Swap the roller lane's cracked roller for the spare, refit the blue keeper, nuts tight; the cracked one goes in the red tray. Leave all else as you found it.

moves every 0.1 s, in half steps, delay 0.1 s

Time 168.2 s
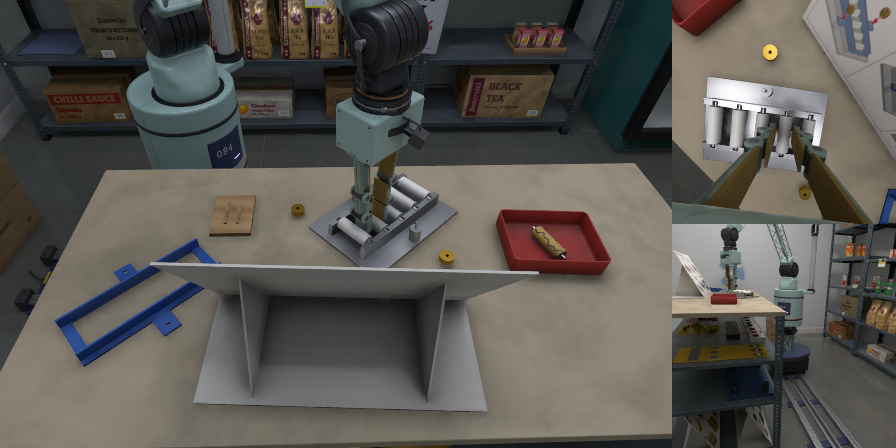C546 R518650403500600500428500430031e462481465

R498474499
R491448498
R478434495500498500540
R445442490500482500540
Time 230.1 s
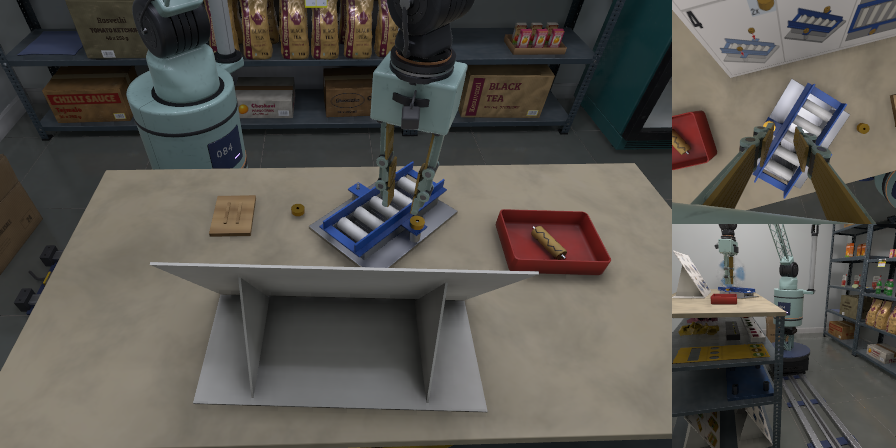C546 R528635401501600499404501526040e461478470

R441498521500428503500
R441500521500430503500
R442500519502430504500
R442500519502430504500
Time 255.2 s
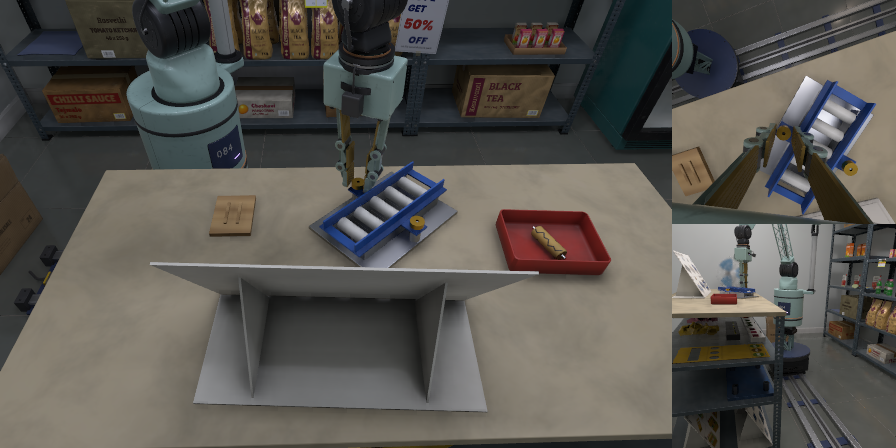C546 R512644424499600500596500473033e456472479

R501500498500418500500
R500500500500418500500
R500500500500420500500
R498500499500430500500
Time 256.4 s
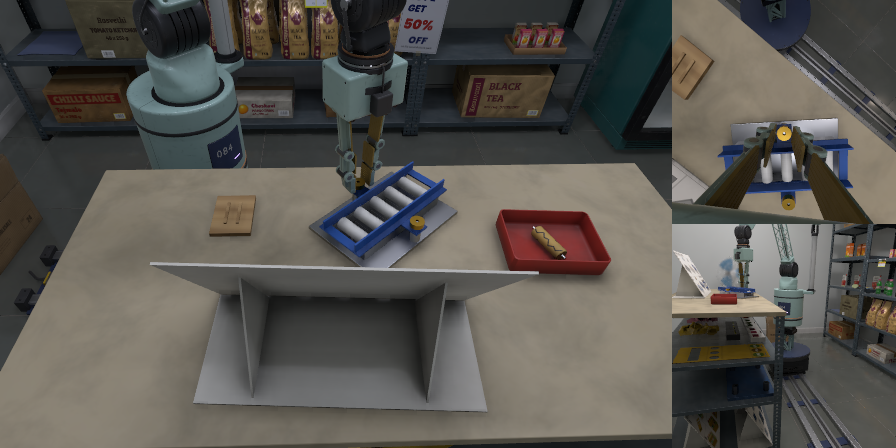C546 R512644424500600500587500549027e456472480

R500500500500582500500
R500500500500584500491
R500500500500582500500
R500500500500580500500
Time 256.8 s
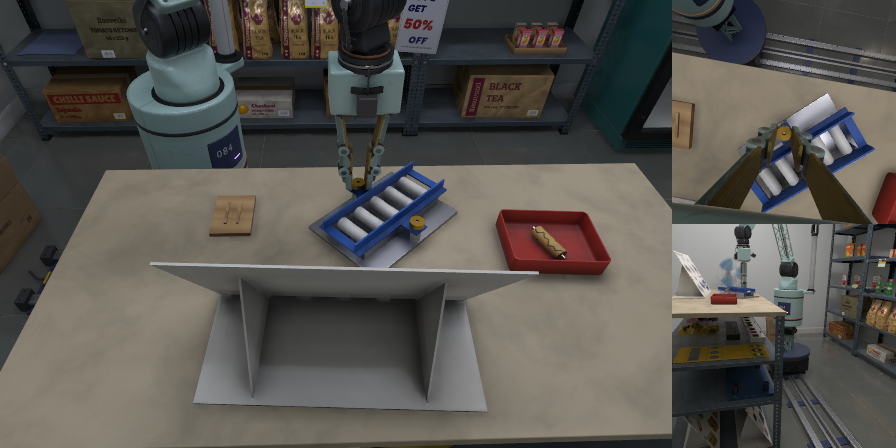C546 R512644424500600500600500491026e456472479

R500500500500582500500
R500500500500582500500
R500500500500582500500
R500500500500582500500
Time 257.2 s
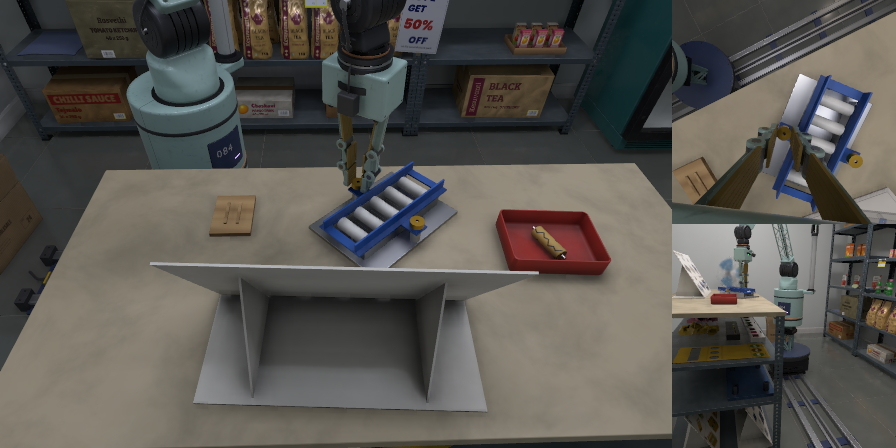C546 R512644424500600500576500435026e456472479

R500500500500582500500
R500500500499582502500
R500500500499580502500
R500500500500580500500
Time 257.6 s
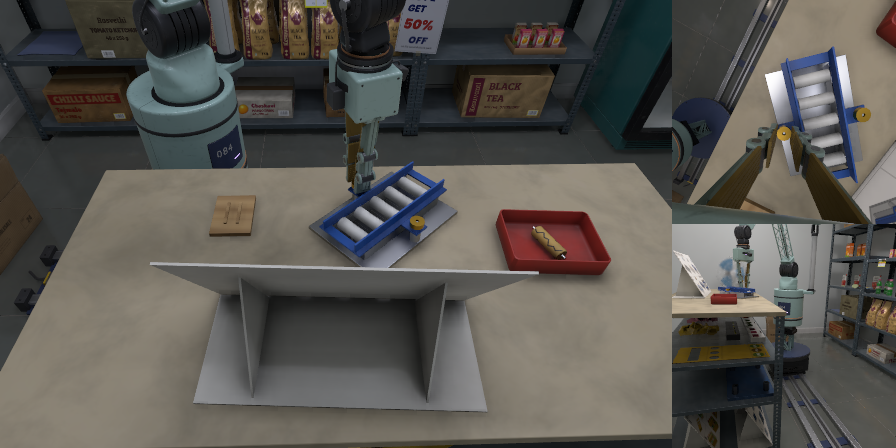C546 R512644424499600500524500403026e456472480

R500500500500582497500
R501500498498582499500
R501500498500582500500
R501498498500582500500
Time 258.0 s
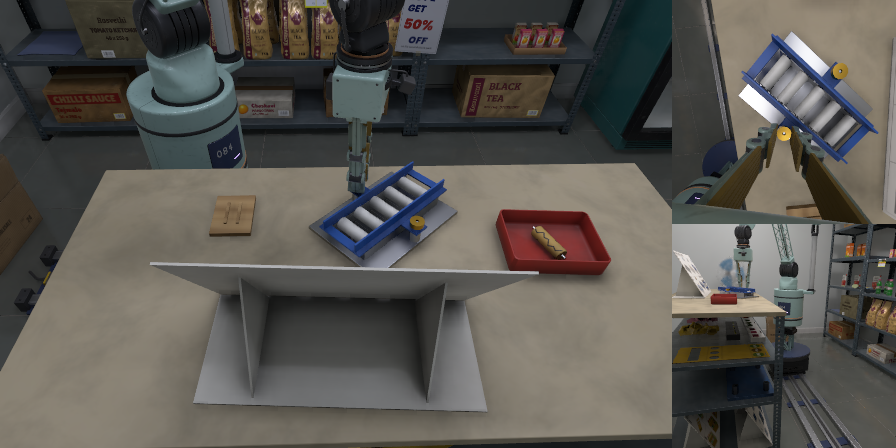C546 R512644424500600500464500407026e456472479

R501498498500582500500
R501498498500582500500
R501498498500582500500
R501498498498582499500
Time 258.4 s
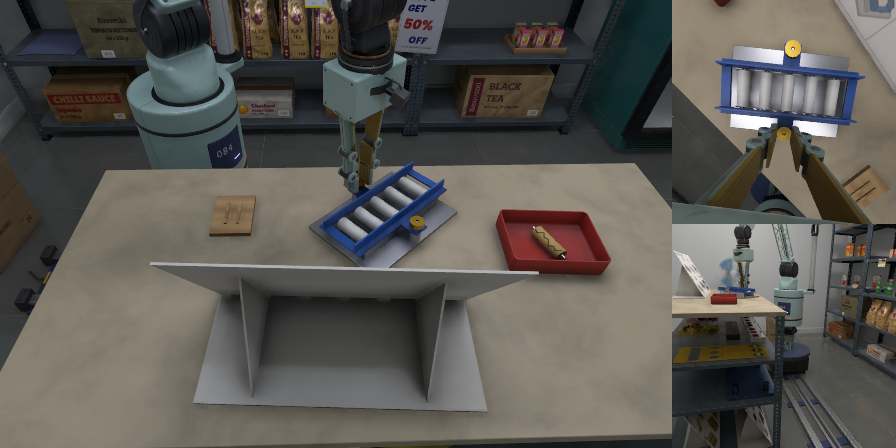C546 R512644424500600501416500445026e456472479

R500498497497582500500
R500498497499582502500
R500498497500580500500
R500498497500582500500
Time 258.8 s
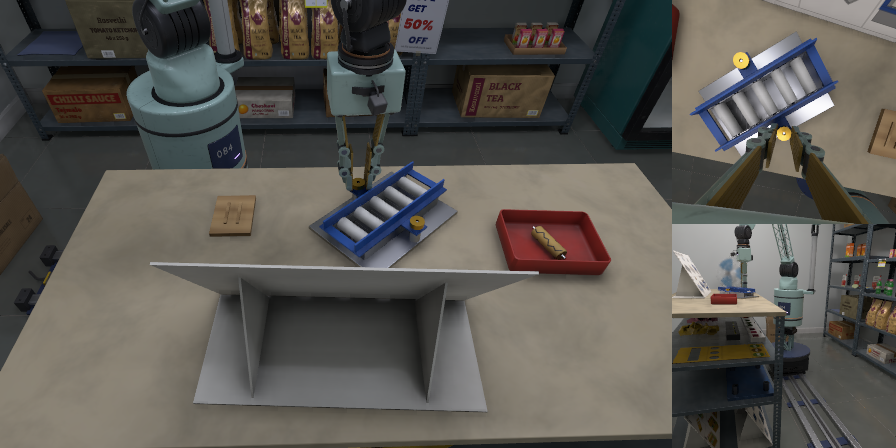C546 R512644424500600500400499504026e456472479

R498498499497582500500
R498498499497582500500
R498498499500582500500
R498498499500580500500
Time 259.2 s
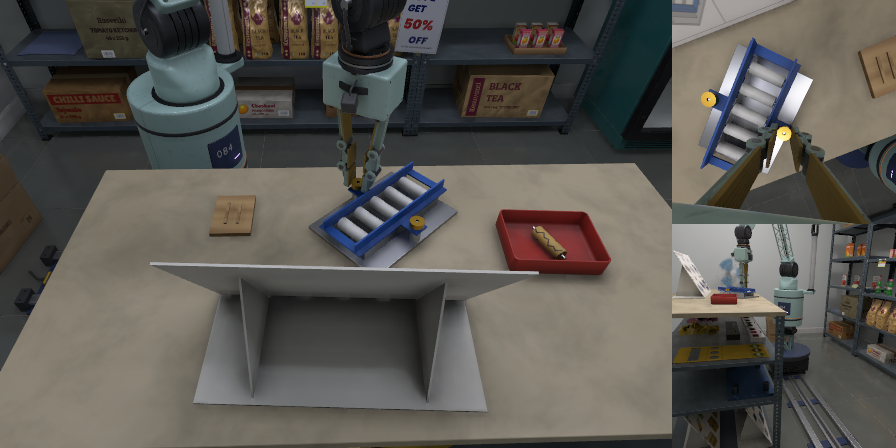C546 R512644424499600500421500562026e456472479

R498498499500580500500
R498498499499582502500
R498498499500582500500
R498498499500582500500
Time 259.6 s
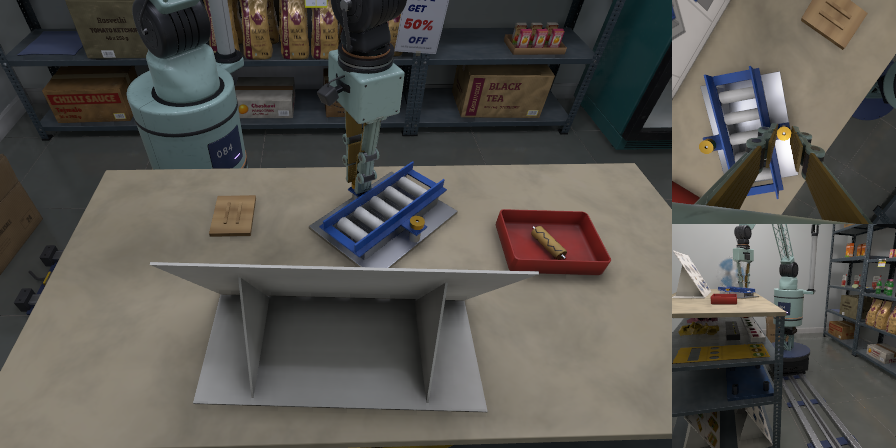C546 R512644424500600500471500596026e456472479

R498498499500582500500
R498498499499582502500
R498498499499582502500
R498498499500570500500
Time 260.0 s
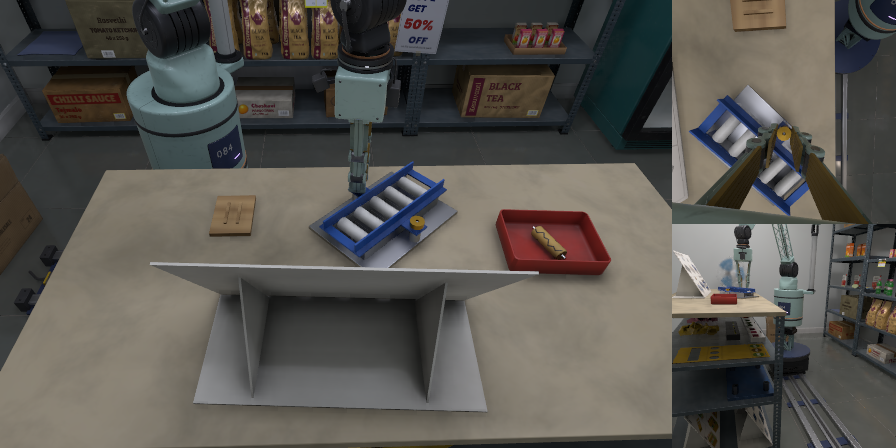C546 R512644424500600500532500595026e456472479

R498498499498540499500
hold
hold
R500500500500500500500
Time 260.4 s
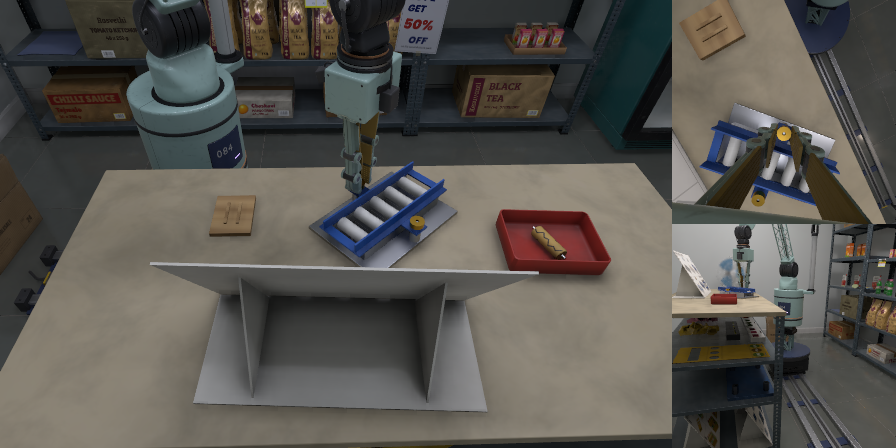C546 R512644424500600500555500583026e456472479

hold
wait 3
R500500500500494500510
R500500500500484500506
R500500500499456502500
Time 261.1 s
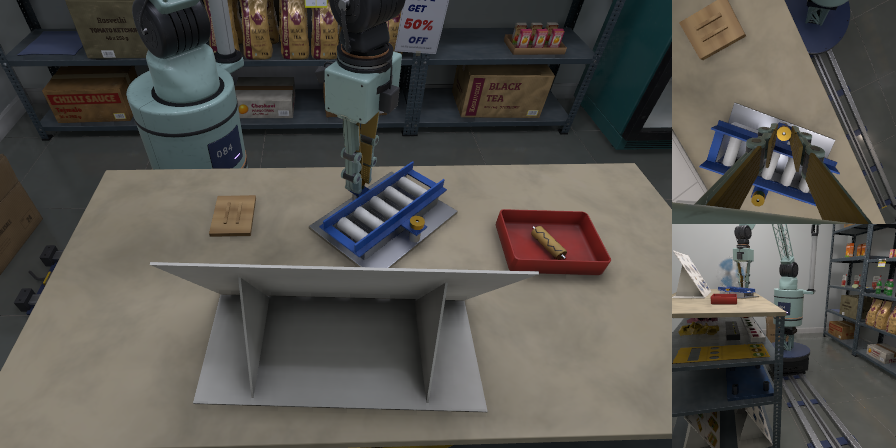C546 R512644424500600500553500585034e456472479

R500500500499432502500
R500500500502420501500
R498500499502418501500
R500500500500418500500
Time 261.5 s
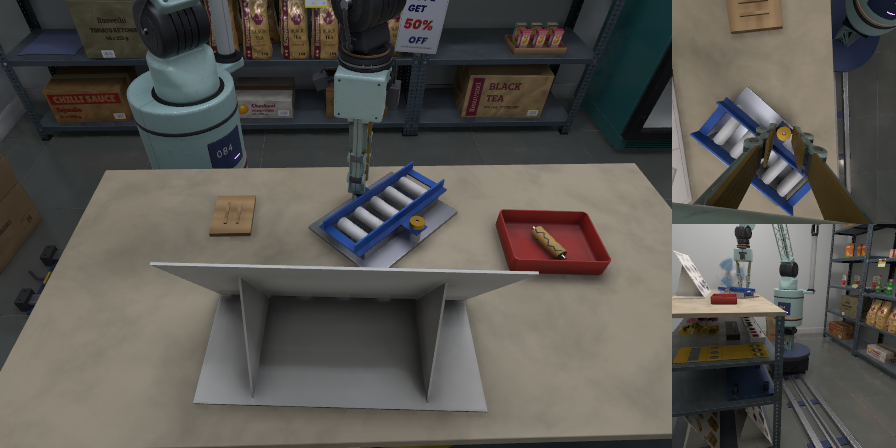C546 R512644424499600500505500600032e456472479

R500500500500418500500
R500500500500418500500
R500500500500418500500
R500500500500418500500
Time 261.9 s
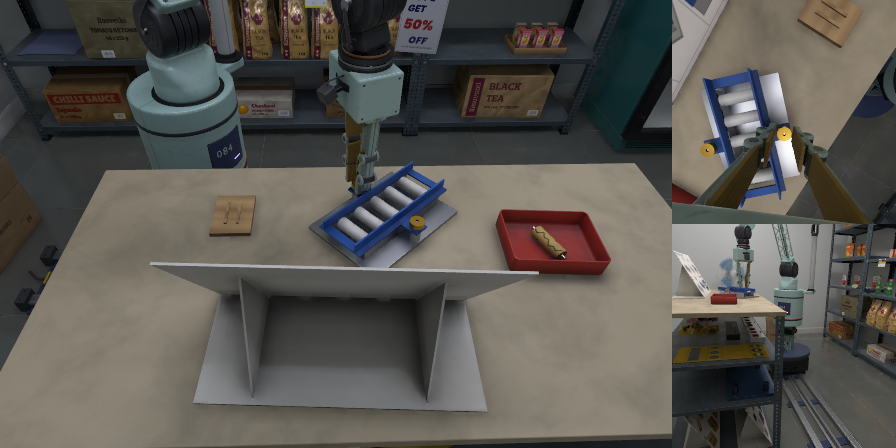C546 R512644424500600500446500584032e456472480

R500500500500418500500
R500500500502418501500
R500500500502420501500
R501500498500420500500
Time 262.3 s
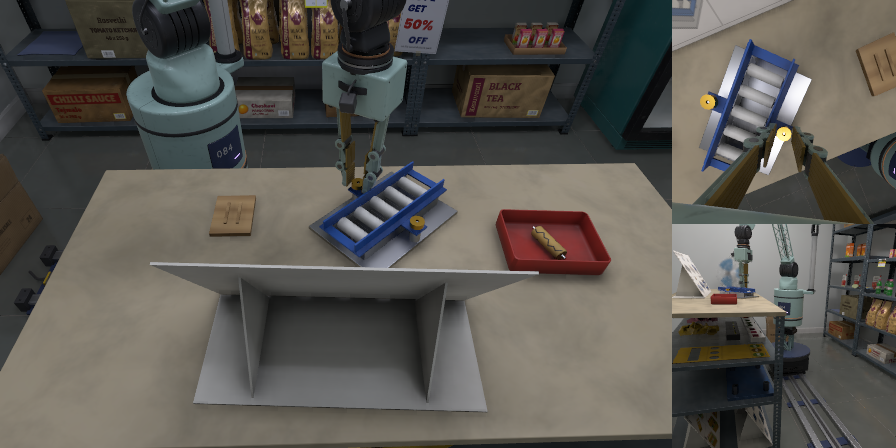C546 R512644424499600500407499537032e456472479

R500500500501418498500
R499500502500418500500
R500500500500418500500
R500498500500418500500
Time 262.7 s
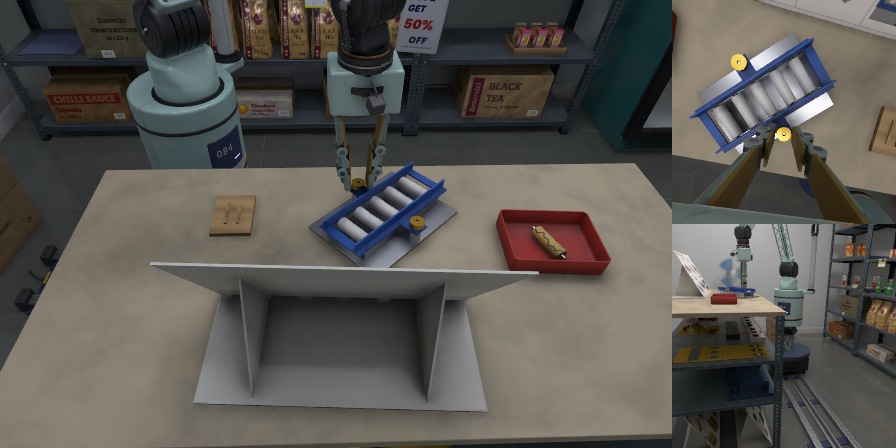C546 R512645424500600500403500477032e456472480

R500500497500420500500
R500502500500420500500
R500500500500418500500
R500500500502418501500
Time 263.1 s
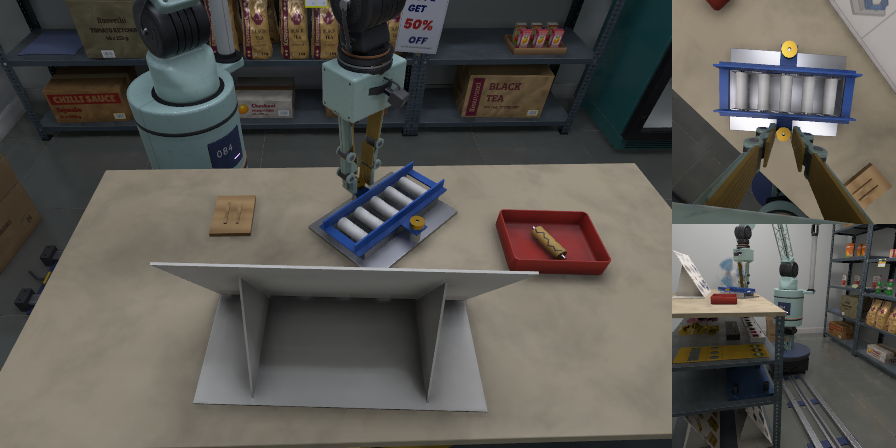C546 R512645424500600500434500425032e456472479

R500500500502418501500
R500500500500418500500
R500500500500418500500
R500500500500420500500
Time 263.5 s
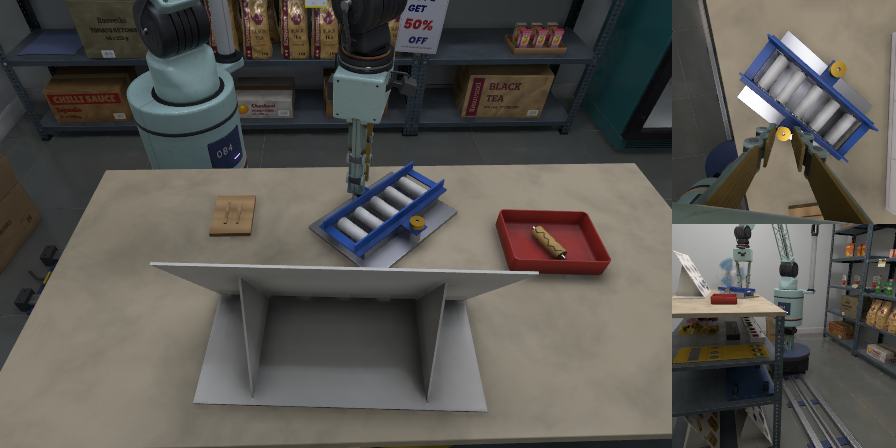C546 R512644424500600500490500400032e456472479

R500500500500420500500
R499500502500418500500
R500500500500418500500
R500500500500418500500
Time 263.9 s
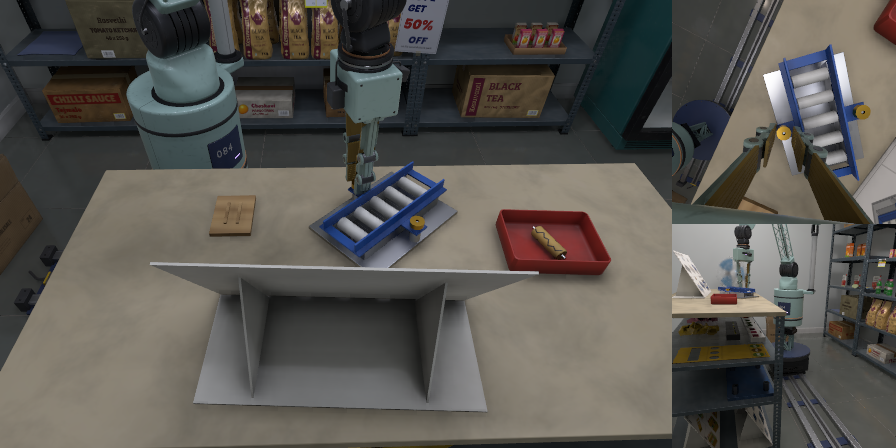C546 R512645424499600500550500413032e456472479

R500498500500418500500
R500500500500418500500
R500500500500420500500
R500500500500420500500
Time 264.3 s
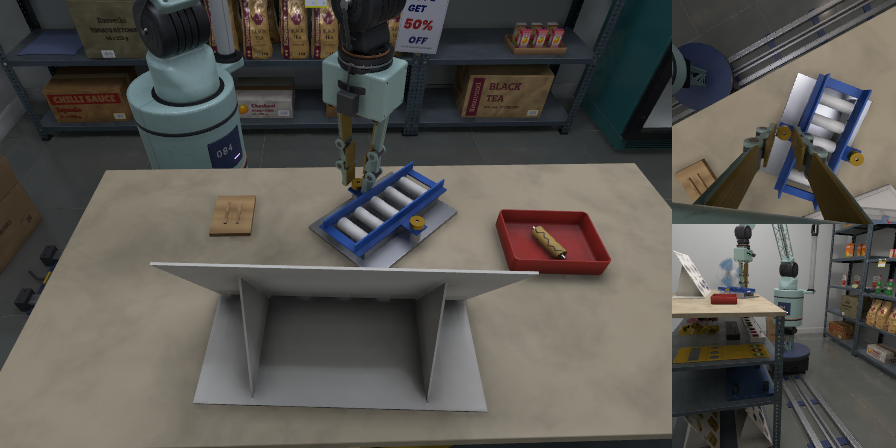C546 R512644424500600500591500458032e456472480

R500500500500418500500
R500500500502418501500
R500500500502418501500
R501500498501418498500
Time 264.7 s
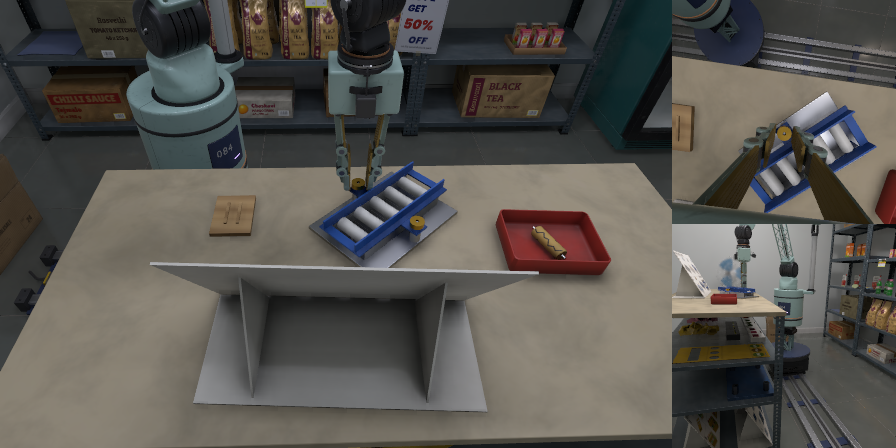C546 R512644424499600500598501518032e456472479

R500500500501428498500
R500500500500460500500
hold
hold
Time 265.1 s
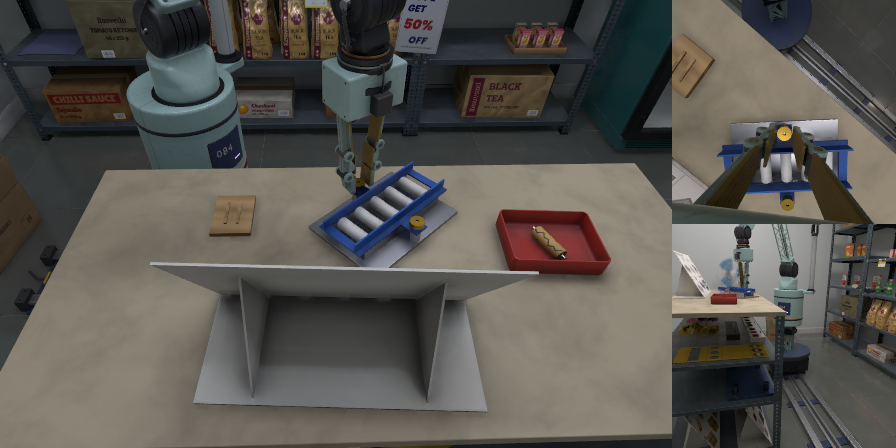C546 R512644424500600500582500557032e456472479

R500500500500506500487
R500500500500516500500
R500500500500544500500
R500500500500570500500
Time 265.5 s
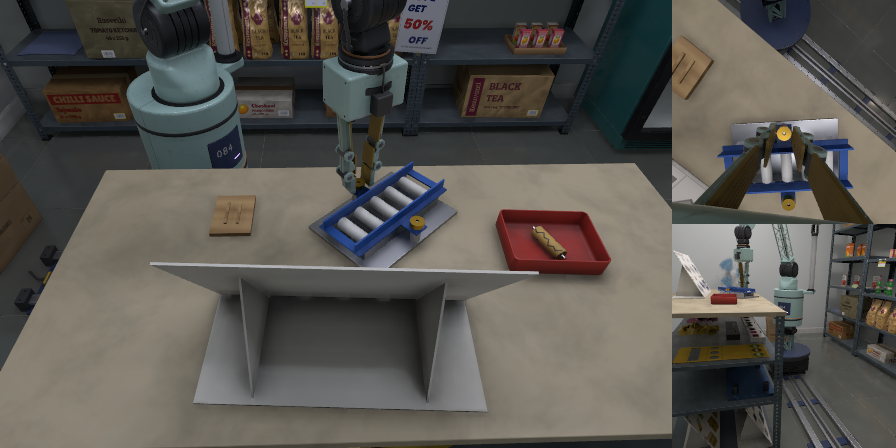C546 R512644424500600500587500549027e456472479

R500500500500580500500
R500500500500582500491
R500500500500582500500
R500500500500582500500
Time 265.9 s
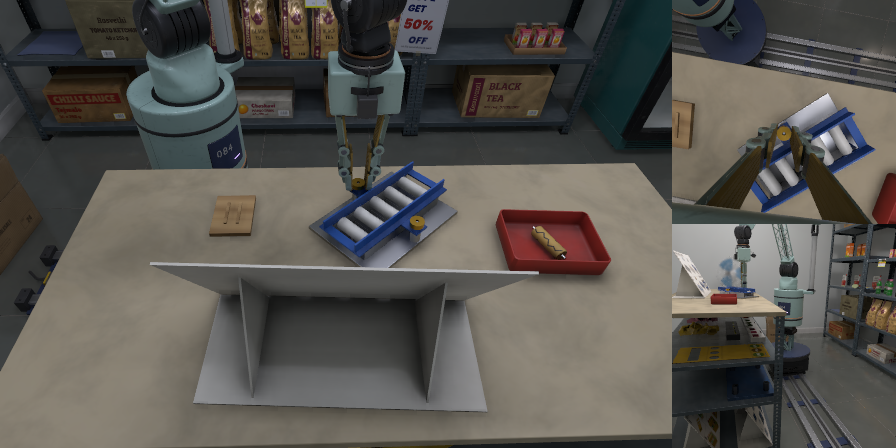C546 R512644424500600500600500491026e456472479

R500500500500582500500
R500500500500582500500
R500500500500582500500
R500500500499582502500
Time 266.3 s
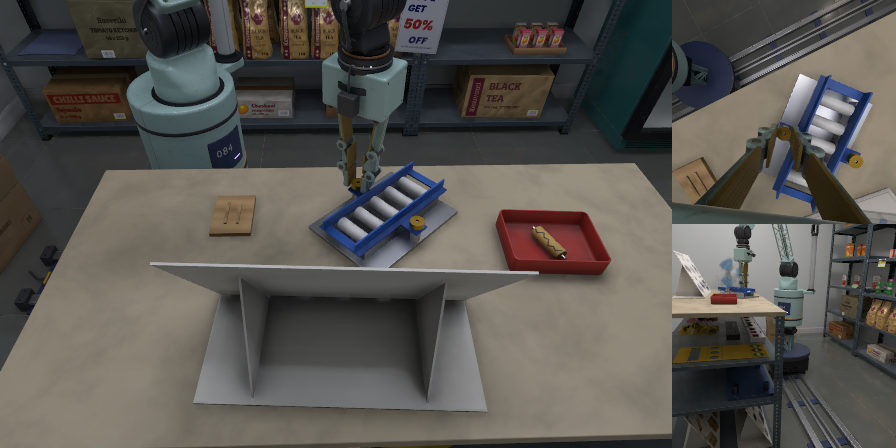C546 R512644424500600500576500434026e456472479

R500500500499580502500
R500500500500580500500
R500500500500582497500
R500500500498582499500
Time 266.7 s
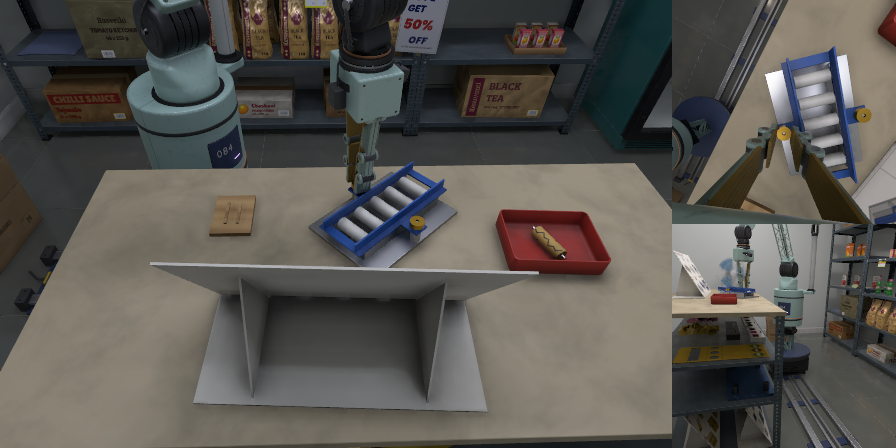C546 R512644424500600500524500403026e456472479

R500500500499582502500
R501500498499582502500
R500500500500582500500
R501500498498582499500
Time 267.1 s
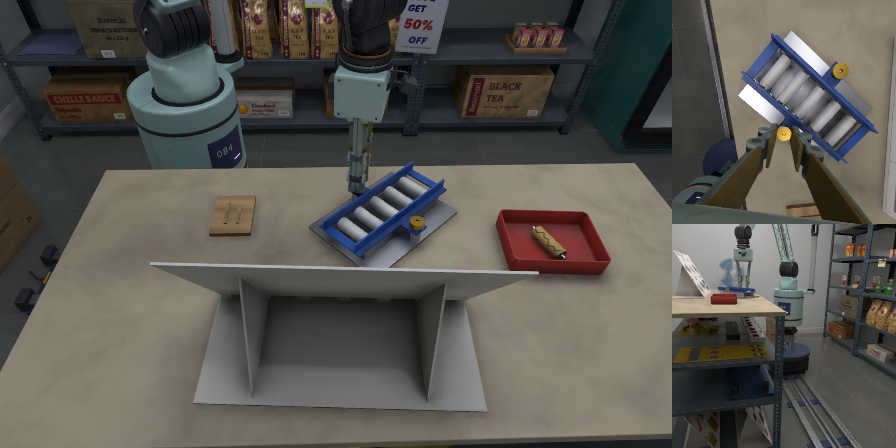C546 R512644424499600500463500407026e456472479

R500500500498582499500
R501500498498582499500
R501500498500580500500
R501500498500582500500
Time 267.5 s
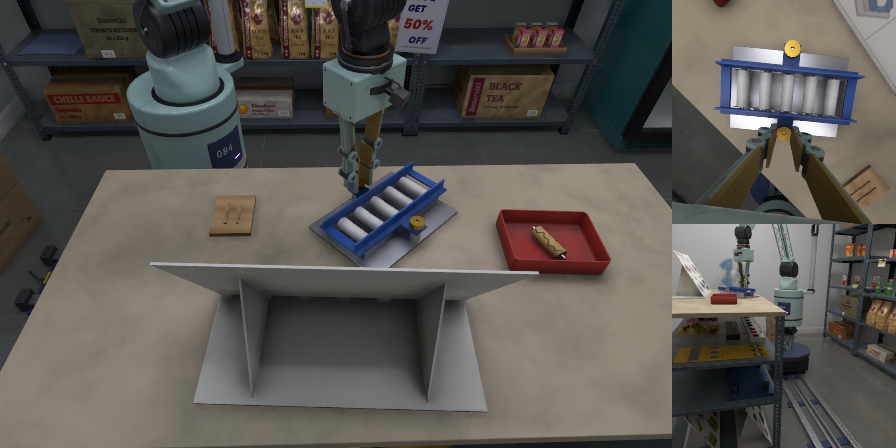C546 R512645424499600500416500446026e456472479

R500500497500582500500
R498500499498582499500
R500500500498582499500
R500500500500582500500
